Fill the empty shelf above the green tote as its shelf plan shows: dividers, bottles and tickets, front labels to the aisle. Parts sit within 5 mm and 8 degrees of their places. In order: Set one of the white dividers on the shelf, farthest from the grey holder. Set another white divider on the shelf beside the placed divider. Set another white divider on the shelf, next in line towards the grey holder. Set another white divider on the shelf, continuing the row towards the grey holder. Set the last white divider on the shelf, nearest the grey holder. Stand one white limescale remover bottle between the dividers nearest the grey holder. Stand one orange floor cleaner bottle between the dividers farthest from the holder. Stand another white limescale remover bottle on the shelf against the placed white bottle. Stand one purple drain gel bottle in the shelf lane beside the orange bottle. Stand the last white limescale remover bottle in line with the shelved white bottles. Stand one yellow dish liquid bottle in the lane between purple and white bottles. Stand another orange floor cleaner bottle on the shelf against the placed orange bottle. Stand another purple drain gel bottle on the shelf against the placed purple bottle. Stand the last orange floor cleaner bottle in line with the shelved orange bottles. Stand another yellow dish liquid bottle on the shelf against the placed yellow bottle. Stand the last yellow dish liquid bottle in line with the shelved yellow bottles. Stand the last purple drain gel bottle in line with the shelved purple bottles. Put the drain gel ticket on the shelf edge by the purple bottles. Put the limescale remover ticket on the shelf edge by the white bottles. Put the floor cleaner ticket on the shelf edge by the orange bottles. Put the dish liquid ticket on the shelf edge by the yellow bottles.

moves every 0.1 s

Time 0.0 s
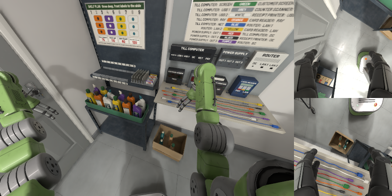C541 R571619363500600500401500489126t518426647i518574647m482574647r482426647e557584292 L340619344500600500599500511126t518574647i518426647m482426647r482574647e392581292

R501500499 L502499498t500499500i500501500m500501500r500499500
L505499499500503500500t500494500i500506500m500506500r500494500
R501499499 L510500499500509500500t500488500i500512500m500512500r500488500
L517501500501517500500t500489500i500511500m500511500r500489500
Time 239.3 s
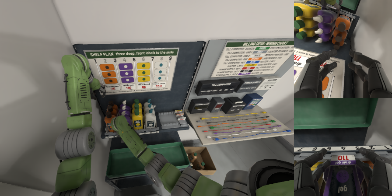C541 R457684354497596529401500489081t518452647i518549647m482542647r482458647e513636281 L421600372493593535407507463029t519523647i518477647m482477647r482523647e438589290

R501499498m500498500r500502500
Rm500499500r500501500
Rm500500499r500500499
Rm500501500r500499500
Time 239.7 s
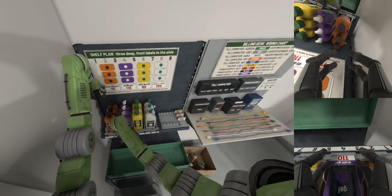C541 R457684353497596529401500489081t518452647i518549647m482543647r482457647e513636281 L421600372493593535407507463029t519523647i518477647m482477647r482523647e438589290

Rm500502500r500498500
R501499498m500503500r500497500
R502495491t500495500i500504500m500508500r500492500
R504489482m500508500r500492500
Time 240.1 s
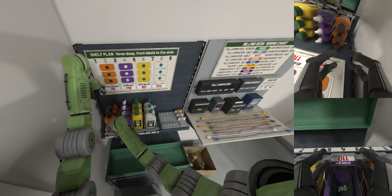C541 R457683351497596529401500489086t518449647i518550647m482549647r482451647e513636280 L421601372493593535407507463029t519523647i518477647m482477647r482523647e438589290

R508483477
R513479477t500499500i500502500
R528479485499499500500
R544482495498498499500r500499500
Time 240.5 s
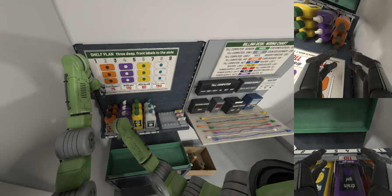C541 R466675344496596529401499488090t518447647i518553647m482552647r482448647e518639275 L421600372493593535407507463029t519523647i518477647m482477647r482523647e439589290

R558487505497497498500
R564490513497497498500
R566492517497497498500
R566494518497498498500
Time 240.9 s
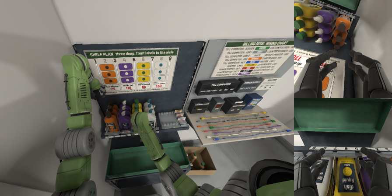C541 R487671348496597525401500484090t518447647i518553647m482552647r482447647e529641273 L421600373493593535407507463029t519523647i518477647m482477647r482523647e438589290

R566495518498498498500
R566495519498498499500
R566495520498498499500
R565495521498499498500
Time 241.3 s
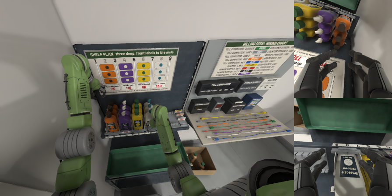C541 R518669357496598522402500480090t518447647i518553647m482552647r482447647e538641276 L421600372493593535407507463029t519523647i518477647m482477647r482523647e438589290

R564496523498499498500
R563496525498500499500
R563497526498502499500
R563497526499503499500
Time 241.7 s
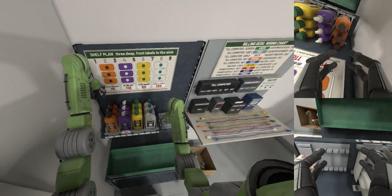C541 R544668368497598518402500481090t518447647i518553647m482552647r482447647e546637284 L421600372493593535407507463029t519523647i518477647m482477647r482523647e438589290

R562497527499504499500
R562498528499504500500
R560502528499504500500
R557506526499504499500
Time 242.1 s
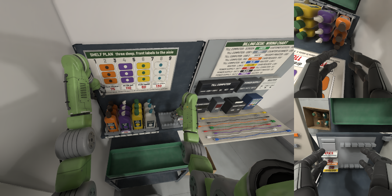C541 R569668380497599516401499486090t518447647i518553647m482552647r482447647e556630296 L421600372493593535407507463029t519523647i518477647m482477647r482523647e438589290

R545513521500503499500
R530518514500502499500
R515517506
R505510501501501499500
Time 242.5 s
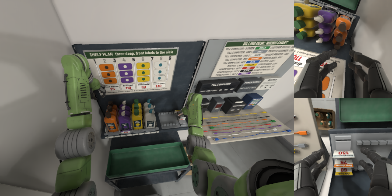C541 R580675385498599514401500488090t518447647i518553647m482552647r482447647e562626302 L421600372493593535407507463029t519523647i518477647m482477647r482523647e437589289

R500505499
hold
hold
hold
hold
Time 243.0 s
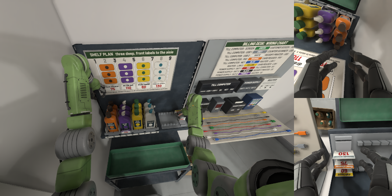C541 R581676385498599515401500489090t518447647i518553647m482552647r482447647e562627302 L421600372493593535407507463029t519523647i518477647m482477647r482523647e438589289

hold
hold
R498498498
hold
hold
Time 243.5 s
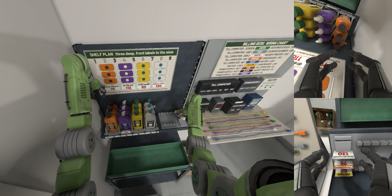C541 R580676385499599515401500489090t518447647i518553647m482552647r482447647e562627302 L421600372493593535407507463029t519523647i518477647m482477647r482523647e438589289

hold
R498508499
R497516499
R498516499
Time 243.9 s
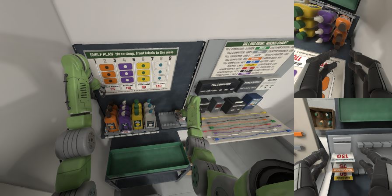C541 R580680385498599515401500489090t518447647i518553647m482552647r482447647e561628301 L421600372493593535407507463029t519523647i518477647m482477647r482523647e438589289

R499510499
R500505498501501500500
hold
hold
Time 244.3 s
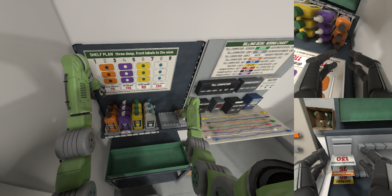C541 R580683385499599516401500490090t518447647i518553647m482552647r482447647e561629300 L421600372493593535407507463029t519523647i518477647m482477647r482523647e438589289

hold
hold
R500498500t500503500i500498500m500498500r500502500
R501498500500499500500t500509500i500492500m500492500r500508500
R500498499t500512500i500489500m500488500r500512500
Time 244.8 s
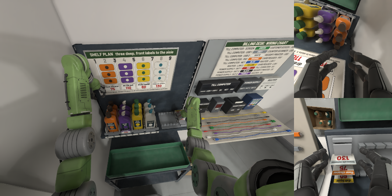C541 R580682385498599516401500489080t518453647i518548647m482548647r482452647e562628301 L421600372493593535407507463029t519523647i518477647m482477647r482523647e438589289

Ri500490500r500510500
Rt500505500i500495500m500495500r500505500
Rt500493500i500499500m500498500r500502500
Rt500496500i500495499m500493499r500507499
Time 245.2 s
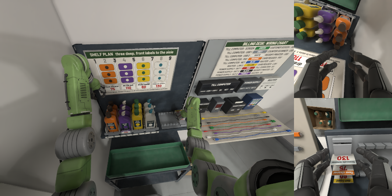C541 R580682385498599516401500489070t518455647i518542647m482543647r482457647e561628301 L421600372493593535407507463029t519523647i518477647m482477647r482523647e438589289

R500497499t500501500i500489499m500487499r500513499
R500489499t500507499i500486498m500483498r500516498
R499481498m500484498r500516498
R493477495t500502500i500508501m500499500r500502500
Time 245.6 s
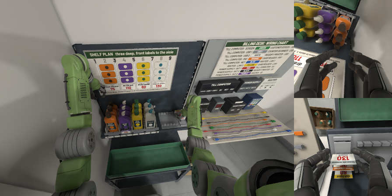C541 R580677385498599516401500489052t518461646i518529645m482541647r482458646e561628301 L421600372493593535407507463029t519523647i518477647m482477647r482523647e438589289

R484477490m500498500
R468481482500499500500r500503500
R454488475499498500500r500504500
R445494470499497500500i500501500m500496500
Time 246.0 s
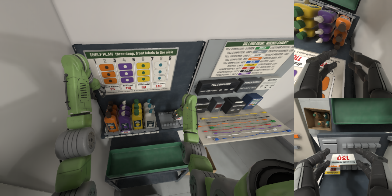C541 R565671377498599516401501487064t518460647i518540647m482542647r482457647e556631295 L421600372493593535407507463029t519523647i518477647m482477647r482523647e438589289

R441497469r500505500 L499499498
R440499468499498501500m500495500
R440500469499498501500r500506500
R439500471m500494500r500506500
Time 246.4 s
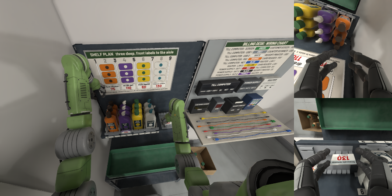C541 R541670365498599516401500484064t518460647i518540647m482543647r482458647e547637285 L421600372493593535407507463029t519523647i518477647m482477647r482523647e438588290

R438501475
R438503480499501500500m500493500r500507500
R440505484499503500500
R451509491500503501500m500492500
